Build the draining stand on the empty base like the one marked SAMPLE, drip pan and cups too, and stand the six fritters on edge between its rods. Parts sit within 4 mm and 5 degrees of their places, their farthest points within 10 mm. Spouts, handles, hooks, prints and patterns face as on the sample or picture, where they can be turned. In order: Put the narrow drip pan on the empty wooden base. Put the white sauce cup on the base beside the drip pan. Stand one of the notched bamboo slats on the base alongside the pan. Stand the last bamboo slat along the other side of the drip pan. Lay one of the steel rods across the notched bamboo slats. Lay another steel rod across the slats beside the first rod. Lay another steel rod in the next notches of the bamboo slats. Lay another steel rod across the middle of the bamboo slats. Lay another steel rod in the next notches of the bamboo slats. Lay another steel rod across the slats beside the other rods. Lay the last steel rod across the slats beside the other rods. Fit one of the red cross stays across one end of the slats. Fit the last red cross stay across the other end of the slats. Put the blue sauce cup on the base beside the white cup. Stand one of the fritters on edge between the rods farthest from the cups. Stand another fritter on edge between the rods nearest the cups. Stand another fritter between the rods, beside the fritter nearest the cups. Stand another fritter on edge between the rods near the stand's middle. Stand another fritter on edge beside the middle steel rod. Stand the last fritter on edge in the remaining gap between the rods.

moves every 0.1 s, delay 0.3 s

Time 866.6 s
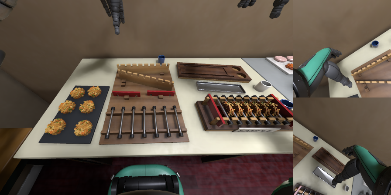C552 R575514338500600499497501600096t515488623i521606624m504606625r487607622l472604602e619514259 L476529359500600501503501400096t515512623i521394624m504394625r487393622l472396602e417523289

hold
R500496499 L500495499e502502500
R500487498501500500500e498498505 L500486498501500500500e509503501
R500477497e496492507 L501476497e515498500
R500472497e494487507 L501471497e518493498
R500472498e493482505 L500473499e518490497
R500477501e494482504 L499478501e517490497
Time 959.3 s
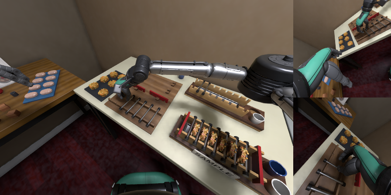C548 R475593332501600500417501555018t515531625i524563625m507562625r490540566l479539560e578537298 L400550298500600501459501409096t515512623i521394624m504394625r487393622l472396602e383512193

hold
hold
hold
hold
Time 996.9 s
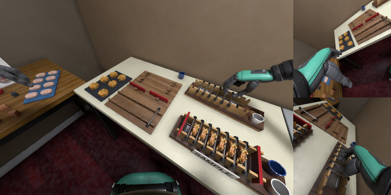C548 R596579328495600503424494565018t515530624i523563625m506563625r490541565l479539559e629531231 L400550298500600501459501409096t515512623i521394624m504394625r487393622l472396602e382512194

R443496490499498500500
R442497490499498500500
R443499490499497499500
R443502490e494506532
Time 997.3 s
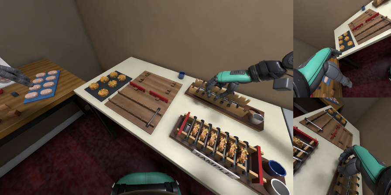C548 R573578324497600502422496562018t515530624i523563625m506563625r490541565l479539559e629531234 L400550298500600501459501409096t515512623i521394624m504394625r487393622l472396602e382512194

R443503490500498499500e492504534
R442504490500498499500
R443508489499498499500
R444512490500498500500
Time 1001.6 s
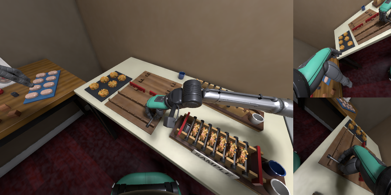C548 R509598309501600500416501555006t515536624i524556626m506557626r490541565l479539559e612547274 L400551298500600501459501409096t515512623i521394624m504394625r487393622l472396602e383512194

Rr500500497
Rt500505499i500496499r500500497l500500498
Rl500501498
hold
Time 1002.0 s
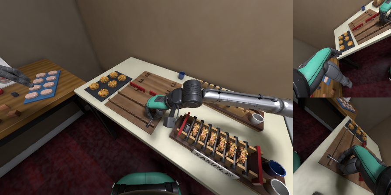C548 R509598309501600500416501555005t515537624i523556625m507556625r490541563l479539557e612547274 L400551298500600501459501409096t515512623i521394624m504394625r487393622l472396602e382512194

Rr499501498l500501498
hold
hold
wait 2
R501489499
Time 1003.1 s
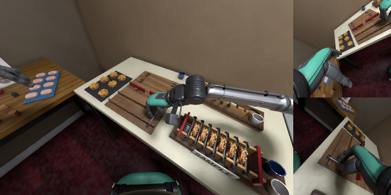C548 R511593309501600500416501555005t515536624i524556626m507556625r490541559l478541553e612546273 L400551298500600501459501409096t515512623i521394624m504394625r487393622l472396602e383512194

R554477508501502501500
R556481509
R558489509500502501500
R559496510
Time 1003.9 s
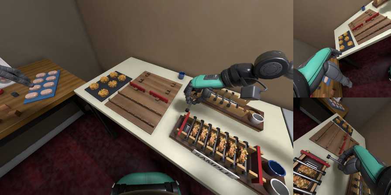C547 R554577316497600501419497559005t515536624i524556626m507556625r490541559l478541553e629533238 L400550298500600501459501409096t515512623i521394624m504394625r487393622l472396602e382512194

R559504509500502501500e501500483
R559503510
R559502510501502500500
R558504509
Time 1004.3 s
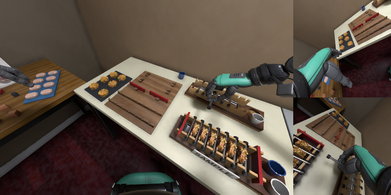C548 R577578320496600502421495561005t515537624i524556626m507556625r490541559l478541553e629531228 L400550298500600501459501409096t515512623i521394624m504394625r487393622l472396602e383512194

R558504509501502500500
R554506509
R539512506500501500500
R521516504500501500500
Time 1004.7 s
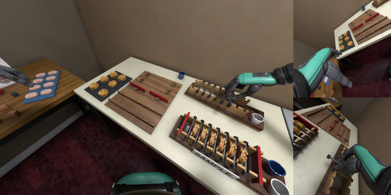C548 R598579323495600503422494563005t515537624i524556626m507556625r490541559l478541553e629531226 L400550298500600501459501409096t515512623i521394624m504394625r487393622l472396602e382512194

R508512501
hold
hold
hold
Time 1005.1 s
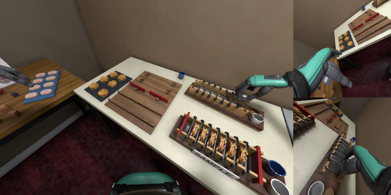C548 R612584325495600504423494564005t515536624i524556626m507556625r490541559l478541553e629531228 L400550298500600501459501409096t515512623i521394624m504394625r487393622l472396602e382512194

R500500500
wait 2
R500505500500501501500
R500510500499501501500
R501513500
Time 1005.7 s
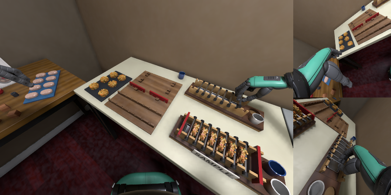C548 R612585325495600504423494564005t515536624i524556626m507556625r490541559l478541553e629531228 L400550298500600501459501409096t515512623i521394624m504394625r487393622l472396602e382512194

R500511500
R500507500500501500500
hold
hold
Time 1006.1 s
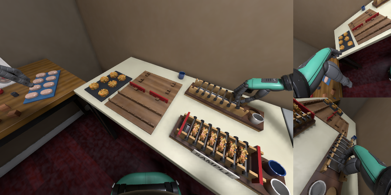C548 R612588325494600503424494565005t515537624i524556626m507556625r490541559l478541553e629531228 L400550298500600501459501409096t515512623i521394624m504394625r487393622l472396602e382512194

hold
Rt501503499i500498499m500498499
R500499500t499500500i500499500m500499500
R500498500t500499500i500501500m500501500
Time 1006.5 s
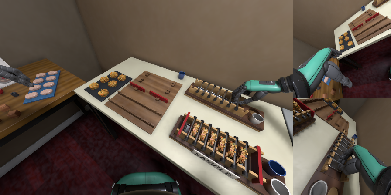C548 R612590325494600503425494565005t515537624i524556626m507556625r490541559l478541553e629531228 L400550298500600501459501409096t515512623i521394624m504394625r487393622l472396602e382512194

Rt500498500i500502500m500502500
Rt500498500i500503500m500503500
Rt500497500i500504500m500504500
Rt500497500i500505500m500505500r500499503l501499502
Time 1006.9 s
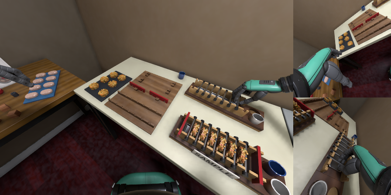C548 R612590325494600503425494565007t515535624i524557626m507557626r490541559l478541553e629531228 L400550298500600501459501409096t515512623i521394624m504394625r487393622l472396602e382512194

Ri499504500r500499505l501499504
Rm499502500
R500493500t500499500r500500504l500499504
R500482500l500500502
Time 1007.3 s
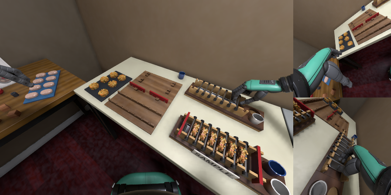C548 R612590325494600503425494565015t515532624i524561626m507562626r490541560l478540554e629531228 L400550298500600501459501409096t515512623i521394624m504394625r487393622l472396602e382512194

R491475502500503500500t500497500i500502500m500503500r500500502
R475477507500508500500l501500501
R458485512500514500500i500502500r500500501
R448493515500518499500
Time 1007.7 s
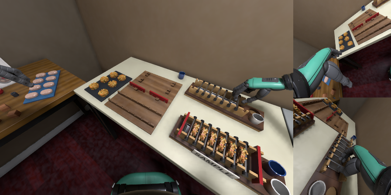C548 R611584326494600503425494566018t515531624i523563626m506563626r490540565l478539559e629531228 L400550298500600501459501409096t515512623i521394624m504394625r487393622l472396602e382512194

R444497516499519499500
R442499517500519500500
R442500517500520500500
R442500517500520500500
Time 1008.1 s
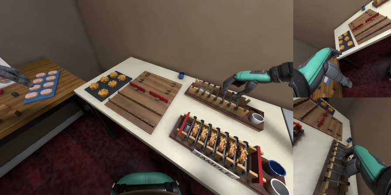C548 R593580331497600503441495581022t515529624i523565626m506566626r490540566l479539560e629531230 L400550298500600501459501409096t515512623i521394624m504394625r487393622l472396602e382512194

R443501517500521500500
R443501517500521500500e488511549
R443502517500520500500e481509556
R444501518500520500500
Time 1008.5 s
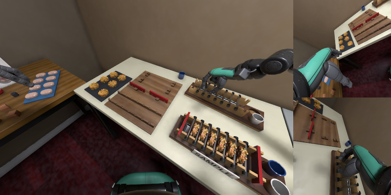C548 R573580337498600503462496592022t515529624i523565626m506566626r490540566l479539560e629533239 L400550298500600501459501409096t515512623i521394624m504394625r487393622l472396602e382512194

R443503517499520500500
R443503517499520500500
R443505516499520500500
R443506516500520500500
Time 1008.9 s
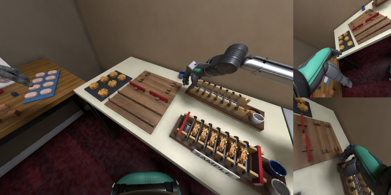C548 R547581345499600503492497600022t515529624i523565626m506566626r490540566l479539560e618539267 L400550298500600501459501409096t515512623i521394624m504394625r487393622l472396602e383512193

R443506516500520500500e440505547
R443506517500520500500e435502541
R443505517500519500500e431501534
R442506516499519500500e427502527
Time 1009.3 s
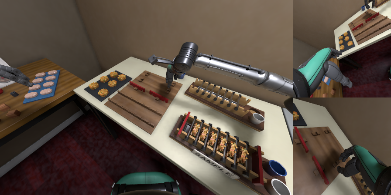C548 R525584351500600502519498598022t515529624i523565626m506566626r490540566l479539560e597542288 L400550298500600501459501409096t515512623i521394624m504394625r487393622l472396602e382512193

R442506516499519500500e424501519
R443506516500519500500e422500511
R452506514500516500500e432499503
R466510509500511501500
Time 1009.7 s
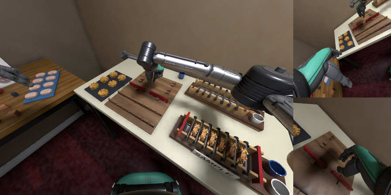C548 R505586357501600500542500591022t515529624i523565626m506566626r490540566l479539560e576543298 L400550298500600501459501409096t515512623i521394624m504394625r487393622l472396602e382512193

R482509505501506501500
R493506502
R499501501
R500500500500500500500
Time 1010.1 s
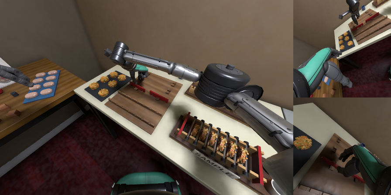C548 R487590362501600499559500580022t515529624i523565626m506566626r490540566l479539560e547543300 L400550298500600501459501409096t515512623i521394624m504394625r487393622l472396602e383512194

hold
hold
hold
R501507500
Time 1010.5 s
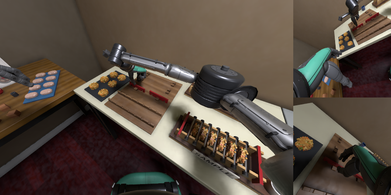C548 R487590362501600500560500580022t515529624i523565626m506566626r490540566l479539560e546543300 L400550298500600501459501409096t515512623i521394624m504394625r487393622l472396602e382512194

R501514500499500501500
R500519500
R500516500
R500510500
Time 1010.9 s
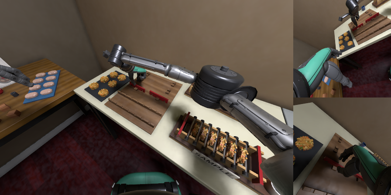C548 R487592362500600500560500580022t515529624i523565626m506566626r490540566l479539560e546544300 L400550298500600501459501409096t515512623i521394624m504394625r487393622l472396602e383512194

hold
R500500500
hold
hold
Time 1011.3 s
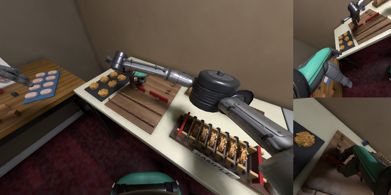C548 R487597362500600499560501580022t515529624i523565626m506566626r490540566l479539560e546547299 L400550298500600501459501409096t515512623i521394624m504394625r487393622l472396602e383512193

Rt500505500i500494500m500494500
hold
Rt500505500i500494500m500494500
Rt500504500i500494499m500494499
Rt500504500i500494500m500494500
Rt500504500i500494500m500494500
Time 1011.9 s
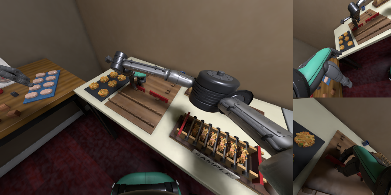C548 R487597362500600499560501580013t515533624i523560626m506561626r490540566l479539560e546547299 L400550298500600501459501409096t515512623i521394624m504394625r487393622l472396602e383512193

Rt500499500m500500499
Rt500504498i499498498m500498498
Rt501510497i499498498m500497498r500500497l500500498
Rt501512496i499497498m500496498
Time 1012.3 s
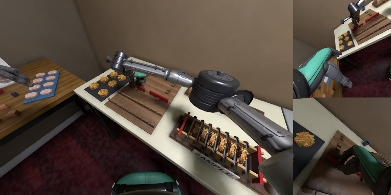C548 R487597362500600499560501580006t515535625i524555626m506556626r490540566l479539560e546547299 L400550298500600501459501409096t515512623i521394624m504394625r487393622l472396602e383512193

Rt501510497r500500497l501500497
Ri499495498m499495498r500500497l501501497
hold
Rr500500497l500500498
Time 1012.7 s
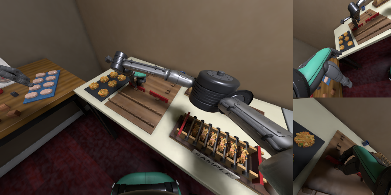C548 R487597362500600499560501580004t515537624i524555625m507556625r490540563l479539558e546547299 L400550298500600501459501409096t515512623i521394624m504394625r487393622l472396602e383512193

Rr500500497l500500498
R500498499
R500488499r500501497l500501498
R502477499500499500500
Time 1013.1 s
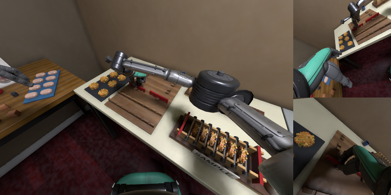C548 R487597362500600499560501580004t515537624i524555625m506556625r490540560l479540555e546547299 L400550298500600501459501409096t515512623i521394624m504394625r487393622l472396602e383512193

R510470499500495500500
R520471499500490500500r500501499l500501498e531485505
R531477499500485500500e546489503
R537486499500482500500
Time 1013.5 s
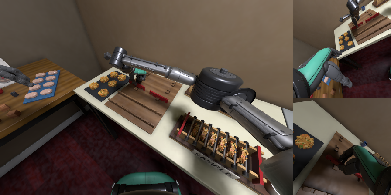C548 R488590362500600499558501582004t515537624i524555625m506556625r490541557l478541552e549544300 L400550298500600501459501409096t515512623i521394624m504394625r487393622l472396602e383512193

R539492498500480500500r500501499
R539493498500480500500
R539493498500480500500
R539493498499480500500
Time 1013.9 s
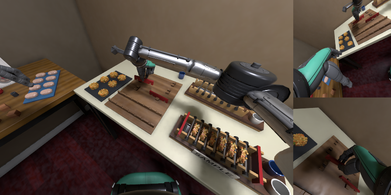C548 R501583362500600500538500593004t515537624i524555625m506556625r490542556l478542551e568542300 L400550298500600501459501409096t515512623i521394624m504394625r487393622l472396602e382512193

R540494498499480500500e546496481
R540494498500480500500e544495478
R540495498500480500500
R539495498500480500500
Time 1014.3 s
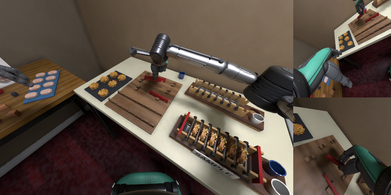C548 R515581361500600499514501599004t515537624i524555625m506556625r490542556l478542551e584542295 L400550298500600501459501409096t515512623i521394624m504394625r487393622l472396602e383512194

R539495499499480500500
R539495499500480500500
R540495498500480500500
R540495498500480500500
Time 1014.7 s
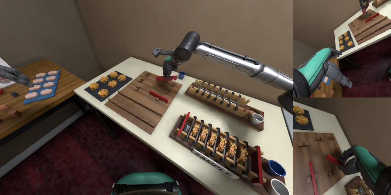C548 R531579360500600500486500599004t515537624i524555625m506556625r490542556l478542551e600541286 L400550298500600501459501409096t515512623i521394624m504394625r487393622l472396602e382512194

R540495498499480500500
R539497499499480500500
R539498499500480500500
R539499498500480500500
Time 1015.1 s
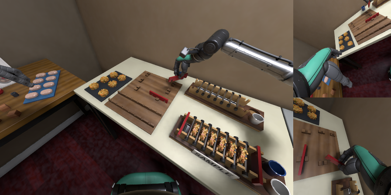C548 R546577360500600500460501592004t515537624i524555625m506556625r490542556l478542551e611540276 L400550298500600501459501409096t515512623i521394624m504394625r487393622l472396602e382512194

R539500498500480499500e508497489
R537502498500481499500
R527508499500485500500
R516512499500491500500
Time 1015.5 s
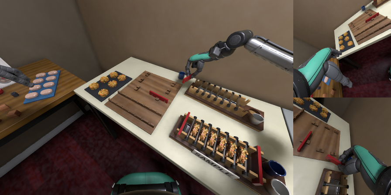C548 R562577359500600499436501577004t515537624i524555625m506556625r490542556l478542551e616540269 L400550298500600501459501409096t515512623i521394624m504394625r487393622l472396602e382512194

R506510500
R502504500500499499500
R500500500
hold
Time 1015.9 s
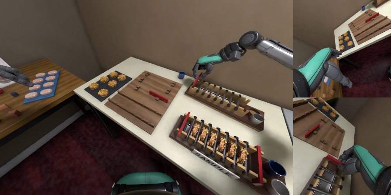C548 R571580358500600499424501565004t515537624i524555625m506556625r490542556l478542551e618540267 L400550298500600501459501409096t515512623i521394624m504394625r487393622l472396602e382512193

hold
R500502500501501499500
R500505499502501498500
R500506499501501498500
R500504499
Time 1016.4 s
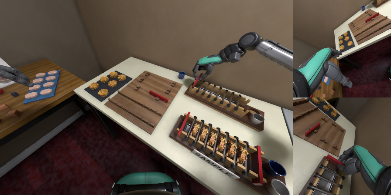C548 R572580359501600499424501565004t515537624i524555625m506556625r490542556l478542551e618541267 L400550298500600501459501409096t515512623i521394624m504394625r487393622l472396602e382512194

R500504500
R500505500
R500506500
R500505500
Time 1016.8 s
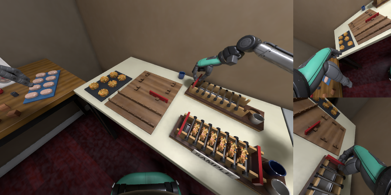C548 R572582358503600501424502565004t515537624i524555625m506556625r490542556l478542551e618541266 L400550298500600501459501409096t515512623i521394624m504394625r487393622l472396602e382512194

R500504500
hold
hold
hold
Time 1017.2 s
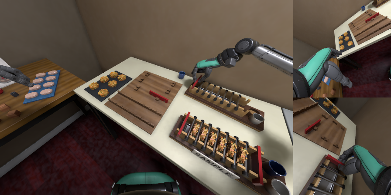C548 R572585359503600501424502565004t515537624i524555625m506556625r490542556l478542551e618542266 L400550298500600501459501409096t515512623i521394624m504394625r487393622l472396602e382512194

R500500500
R500502500
R500503500
R500504500
R500504500
R500504500
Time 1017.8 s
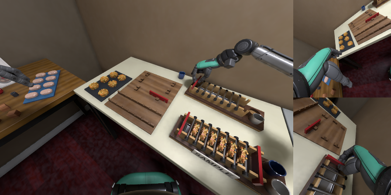C548 R572586359503600501424502565004t515537624i524555625m506556625r490542556l478542551e618542266 L400550298500600501459501409096t515512623i521394624m504394625r487393622l472396602e382512194

R500503500
hold
hold
R501501500499500500500t500508498i499494498m500495498r499501500
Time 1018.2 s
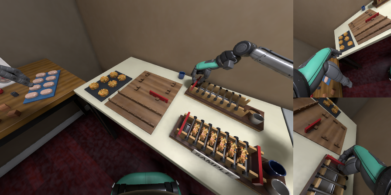C548 R572587359503600501424502565004t515537624i524555625m506555625r490542556l478542551e618542266 L400550298500600501459501409096t515512623i521394624m504394625r487393622l472396602e383512194

R501499500
R501498501498500501500
R501497501
R501497500498500501500
R500496500498500501500
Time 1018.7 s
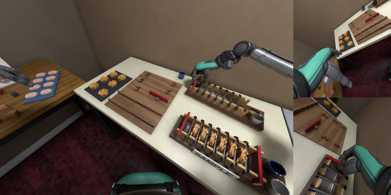C548 R572587359503600500424502565004t515536624i524555625m506555625r490543556l478542551e618542266 L400550298500600501459501409096t515512623i521394624m504394625r487393622l472396602e383512194

R500497500
R500498500499501501500
R501500500
R501501500
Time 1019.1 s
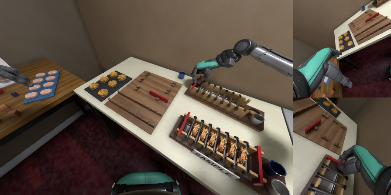C548 R572586359502600497424503565004t515536624i524555625m506555625r489543556l478542551e617542267 L400550298500600501459501409096t515512623i521394624m504394625r487393622l472396602e382512193

R500503500
R500504499
R500504499
R500504499
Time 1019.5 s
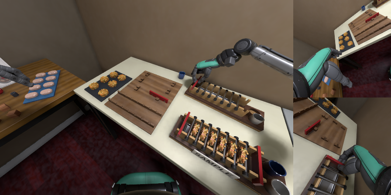C548 R572586359501600496425503566004t515536624i524555625m506555625r489543556l478542551e617542267 L400550298500600501459501409096t515512623i521394624m504394625r487393622l472396602e383512194

hold
hold
hold
hold
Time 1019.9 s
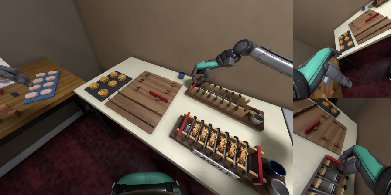C548 R572586359501600497425503566004t515536624i524554625m506555625r489543556l478542551e617542267 L400550298500600501459501409096t515512623i521394624m504394625r487393622l472396602e383512194

R501502500t502519493i498491497m499492496r500500501l501500501
R501504500t504531485i497485493m499486492r500499501
R501506500t505537480i496481491m499483490
R501507500r500500499
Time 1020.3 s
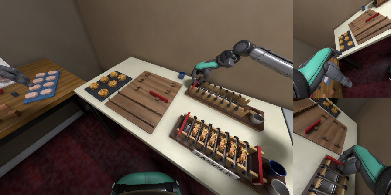C548 R572587359501600496425503566004t515536624i524555625m506555625r490543556l478542551e617543267 L400550298500600501459501409096t515512623i521394624m504394625r487393622l472396602e383512194

R500508500i495480490m498482490
R500508500l500500499
R500509500
R500511499
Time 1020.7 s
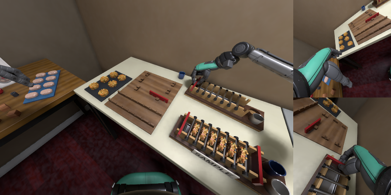C548 R572589359501600496425503566002t513538624i520554625m505555625r490542557l478542552e617543267 L400550298500600501459501409096t515512623i521394624m504394625r487393622l472396602e383512194

R500510499
hold
hold
R500507499
